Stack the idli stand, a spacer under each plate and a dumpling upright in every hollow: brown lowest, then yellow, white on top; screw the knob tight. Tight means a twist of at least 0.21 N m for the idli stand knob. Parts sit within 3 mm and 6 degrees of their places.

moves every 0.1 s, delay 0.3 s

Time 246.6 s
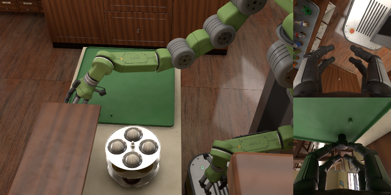C545 R421756490441579484527500404027t519479647i518522647m482510647r482490647e533712521 L568824439500600500590500543039t518527647i518473647m482473647r482527647e640733441

Rt500510497i500487496m500490495r500510495
Rt500510497i500485495m500488494r500512494
hold
Rt500510496i500485495
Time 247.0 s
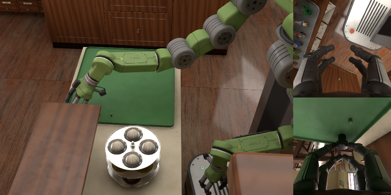C545 R421756490441579484527500404026t519480647i518522647m482506646r482493646e533712521 L568824439500600500590500543039t518527647i518473647m482473647r482527647e640733441

hold
Rt500510497
hold
R501498501
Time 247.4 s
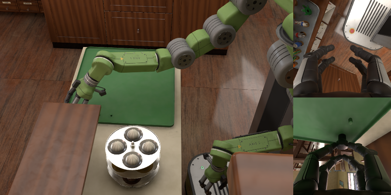C545 R421756490441579484527500404024t519481647i518521647m482505646r482494646e533712521 L568824439500600500590500543039t518527647i518473647m482473647r482527647e640733441

R501489501
R501480500
R502473500
R503470500
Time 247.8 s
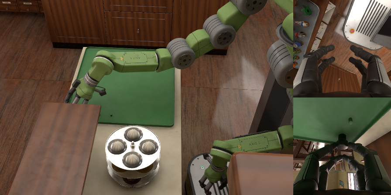C545 R422755490441579484527500404024t519481647i518521647m482505646r482494646e533712521 L568824439500600500590500543039t518527647i518473647m482473647r482527647e640733441

R508470501
R516471501
R528471501500499500500
R538470502
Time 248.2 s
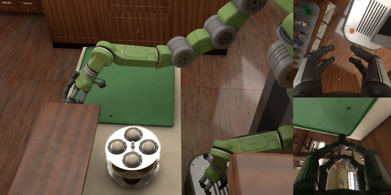C545 R423742490440578483527500404024t519481647i518521647m482505646r482494646e533710521 L568824439500600500590500543039t518527647i518473647m482473647r482527647e640733441

R544470502500499499500
R545470500500499499500e523502502 Le499501500
R545471495500499499500
R544473489501498499500
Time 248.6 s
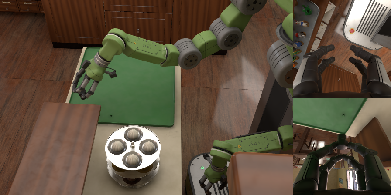C545 R436731491440578483528500404024t519481647i518521647m482505646r482494646e539713522 L568824439500600500590500543039t518527647i518473647m482473647r482527647e640733441

R541476479
R538480469500499499500
R534485462500499499500
R530488457500498499500
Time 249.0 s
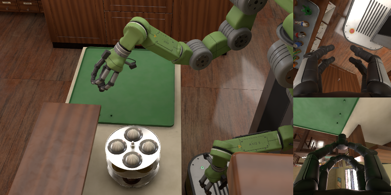C545 R455718487441578482530500405024t519481647i518521647m482505646r482494646e550714522 L568824439500600500590500543039t518527647i518473647m482473647r482527647e640733441

R526492453
R523495451500499500500
R519497451500498500500
R517498450
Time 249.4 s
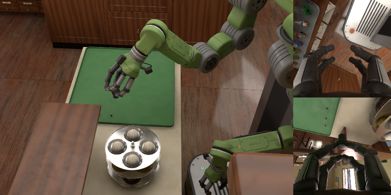C545 R469712469441579480531500405024t519481647i518521647m482505646r482494646e555712515 L568824439500600500590500543039t518527647i518473647m482473647r482527647e640733441

R517499449
R516499449499498500500
R515499452
R514499457
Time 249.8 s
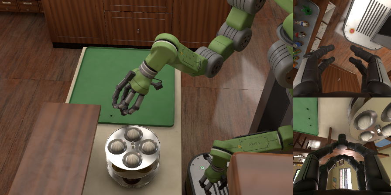C545 R477711447442579480533500406024t519481647i518521647m482505646r482494646e556709504 L568824439500600500590500543039t518527647i518473647m482473647r482527647e640733441

R511498469
R507498483
R504499492499499500500
R503500496
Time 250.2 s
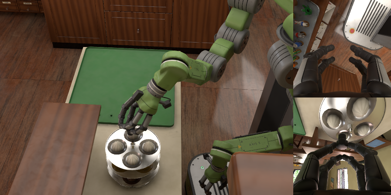C545 R482711426442579479534500406024t519481647i518521647m482505646r482494646e557704492 L568824438500600500590500543039t518527647i518473647m482473647r482527647e640733441

R501499498
R501499499
R501499500
hold
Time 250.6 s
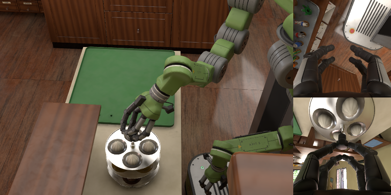C545 R484711422443579478535500406024t519481647i518521647m482505646r482494646e557702489 L568824439500600500590500543039t518527647i518473647m482473647r482527647e640733441

hold
hold
hold
hold
R501499502
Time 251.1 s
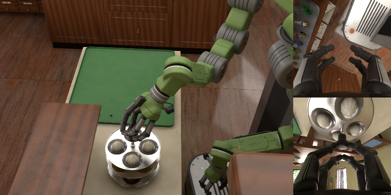C545 R484711421443579478535500406024t519481647i518521647m482505646r482494646e557702489 L568824439500600500590500543039t518527647i518473647m482473647r482527647e640733441

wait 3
R501505501
R500511501
R499510501
R499505501
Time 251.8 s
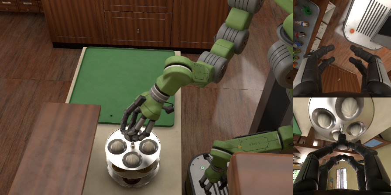C545 R484711422442579478535500406024t519481647i518521647m482505646r482494646e557702489 L568824439500600500590500543039t518527647i518473647m482473647r482527647e640733441

R500502500500500501500
R502500500
R504500500
R504500501
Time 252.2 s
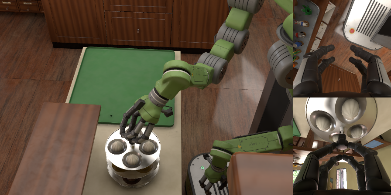C545 R483715421442579478535500406024t519481647i518521647m482505646r482494646e558704490 L568824439500600500590500543039t518527647i518473647m482473647r482527647e640733441

R503500502
R502501503
R501501503
R500501504
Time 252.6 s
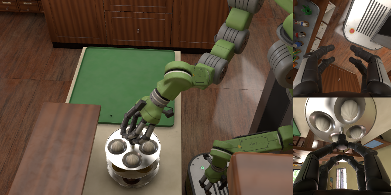C545 R484715421442578478535500406024t519481647i518521647m482505646r482494646e558705490 L568824439500600500590500543039t518527647i518473647m482473647r482527647e640733441

R499499503500500500500
R499498503
R498498502
R498498501
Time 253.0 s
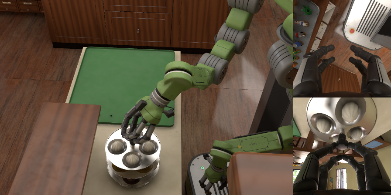C545 R484716422442579478535500406024t519481647i518521647m482505646r482494646e558705490 L568824438500600500590500543039t518527647i518473647m482473647r482527647e640733441

R499499500
R500500500
R501500500
R502502501
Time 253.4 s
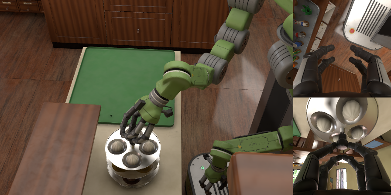C545 R483716422442579478535500406024t519481647i518521647m482505646r482494646e558705490 L568824438500600500590500543039t518527647i518473647m482473647r482527647e640733441

R502503501
R502503501
hold
hold
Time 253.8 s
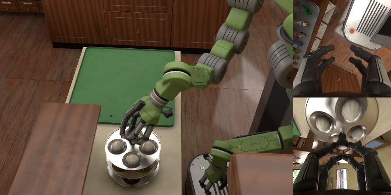C545 R483717422442579479535500406024t519481647i518521647m482505646r482494646e558705490 L568824439500600500590500543039t518527647i518473647m482473647r482527647e640733441

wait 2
Rt500507497i500489496m500491496r500509496
Rt500502499i500496499m500497499r500503499
Rt500499500i500501500m500501500r500499500
Rt500499500i500501500m500501500r500499500
Rt500498500i500502500m500502500r500498500
Rt500497500i500502500m500502500r500498500
Rt500494500i500505500m500507500r500493500
Rt500491500i500509500m500518500r500483500
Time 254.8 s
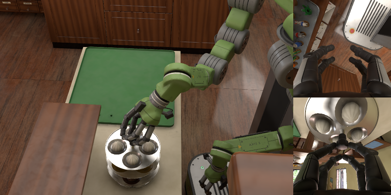C545 R484717422442579479535500406028t519480647i518523647m482507646r482492646e558706490 L568824439500600500590500543039t518527647i518473647m482473647r482527647e640733441

Rt500495500i500507500m500518500r500483500
Rt500499500i500503500
Ri500498500
Ri500496500
hold
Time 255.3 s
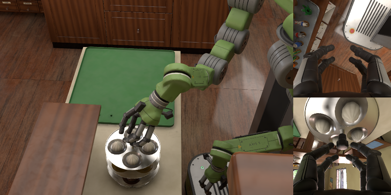C545 R483717422442579479535500406044t519471647i518531647m482523646r482477646e558706490 L568824439500600500590500543039t518527647i518473647m482473647r482527647e640733441

hold
R502499502503500493500t500498500i500502500m500503501r500497501
R502500502505500486500
R502499501506500484500m500503500
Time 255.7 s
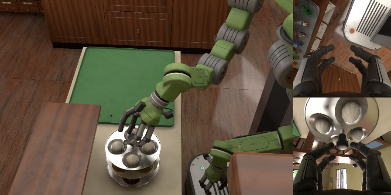C545 R483717421442579479535500406039t519473647i518528647m482527646r482473646e558706490 L568824438500600500590500543039t518527647i518473647m482473647r482527647e640733441

R502500501506500484500r500499500
R502499501506500484500
R502500502506500484500
R502499502506500483500
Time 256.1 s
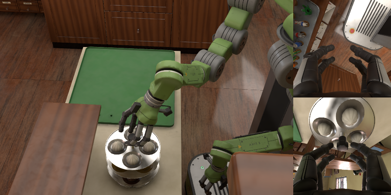C545 R484718422456588484535500406043t519471647i518529647m482529647r482471647e553698487 L568824439500600500590500543039t518527647i518473647m482473647r482527647e640733441

R502500501506499483500
R502500501506500484500
R502500502505497485500
R502499502504479491500
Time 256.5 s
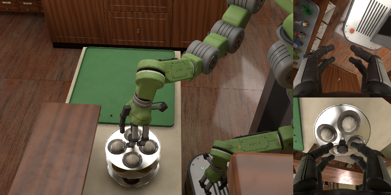C545 R486719422482598494535500406043t519471647i518530647m482530646r482471647e543680481 L568824439500600500590500543039t518527647i518473647m482473647r482527647e640733441

R501499502501461498500e497482500 Le500500499
R501499502500453500500e500492502
R501499501500451500500
R501499501500451500500e500501500 Le500500501
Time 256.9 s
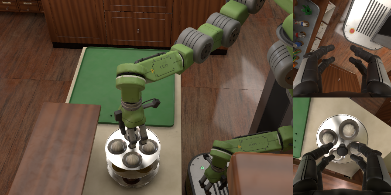C545 R486719422500600501547501412043t519471647i518530647m482530646r482471647e538669479 L568825438500600500590500543039t518527647i518473647m482473647r482527647e640733441

R501499501499452500500
R501501501500452500500e500502501
R501499501500451500500e500502500
R501499501500451500500
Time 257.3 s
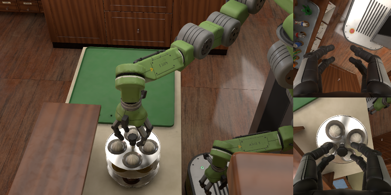C545 R486719422500600501594500467043t519471647i518530647m482530646r482471647e538667479 L568824439500600500590500543039t518527647i518473647m482473647r482527647e640733441

R501499501500451500500e500501500 Le500499500
R501500501500451500500
R501501502500452500500e500503500 Le499499500
R501500502499452500500
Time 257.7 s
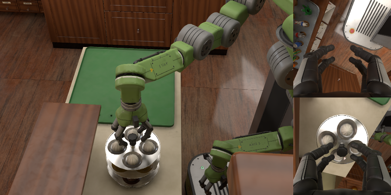C545 R486719422500600501592500539043t519471647i518530647m482530646r482471647e538667479 L568824439500600500590500543039t518527647i518473647m482473647r482527647e640733441

R501500502499451500500e500501502
R501499501500451500500e500500501
R501499501500455500500e500501500
R501499501500472500500
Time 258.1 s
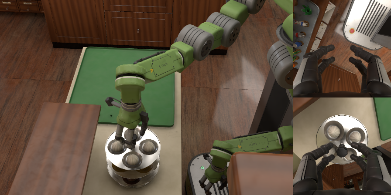C545 R486720422500600500532500595043t519471647i518530647m482530646r482471647e538667479 L568825438500600500590500543039t518527647i518473647m482473647r482527647e640733441

R501499501500490500500
hold
hold
R501499502500480501500e500504500 Le500499500
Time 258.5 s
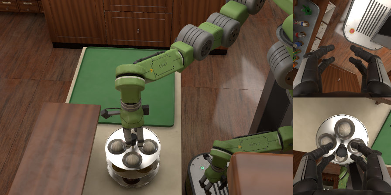C545 R486720422500600500481500598043t519471647i518530647m482530646r482471647e538667479 L568824439500600500590500543039t518527647i518473647m482473647r482527647e640733441

R501500502500459501500
R502500501500452500500e500500500
R502500501500455499500
R501499501500472500500
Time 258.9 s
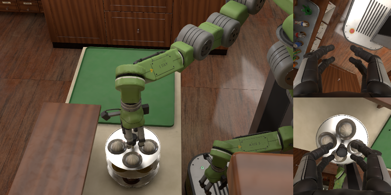C545 R486720422499600500459499591043t519471647i518530647m482530646r482471647e538668479 L568824439500600500590500543039t518527647i518473647m482473647r482527647e640733441

R500499502500490500500e499502500 Le500499500
hold
Rt500503500i500497500m500497500r500503500
Rt500506500i500494500m500495500r500505500
